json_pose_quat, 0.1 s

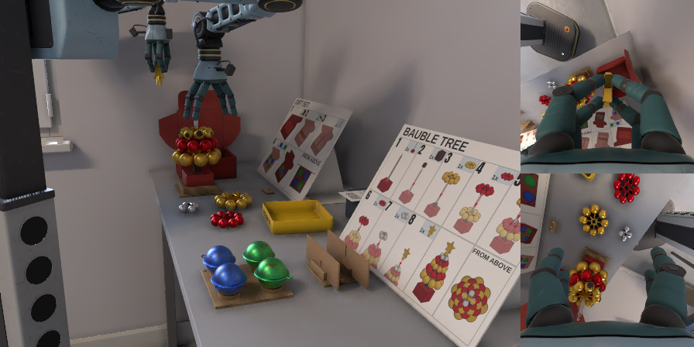R 377 -176 1023, -1 0 -100, -97 23 0, 112, tips 19 -66 131, 19 67 131, -19 66 131, -19 -67 131. L 545 157 1130, -1 0 -100, 92 39 -1, 5, tips 19 12 130, 19 -9 130, -19 -11 130, -19 10 130. Base. Camera -596 -904 1168, 83 49 -25, 51 -86 0
{"right": {"position": [0.377, -0.176, 1.023], "rotation": [0.003, 0.619, -0.785, 0.000], "gripper": 0.112, "thumb": [0.019, -0.066, 0.131], "index": [0.019, 0.067, 0.131], "middle": [-0.019, 0.066, 0.131], "ring": [-0.019, -0.067, 0.131]}, "left": {"position": [0.545, 0.157, 1.130], "rotation": [0.003, -0.551, -0.834, 0.001], "gripper": 0.005, "thumb": [0.019, 0.012, 0.130], "index": [0.019, -0.009, 0.130], "middle": [-0.019, -0.011, 0.130], "ring": [-0.019, 0.010, 0.130]}, "base": [0.000, 0.000, 0.000]}

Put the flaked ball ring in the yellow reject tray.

{"right": {"position": [0.418, -0.123, 1.044], "rotation": [0.000, 0.605, -0.796, 0.000], "thumb": [0.019, -0.065, 0.131]}, "left": {"rotation": [0.003, -0.551, -0.834, 0.002], "gripper": 0.000, "thumb": [0.019, -0.013, 0.116], "index": [0.019, 0.028, 0.101], "middle": [-0.019, 0.028, 0.099], "ring": [-0.019, -0.028, 0.101]}}
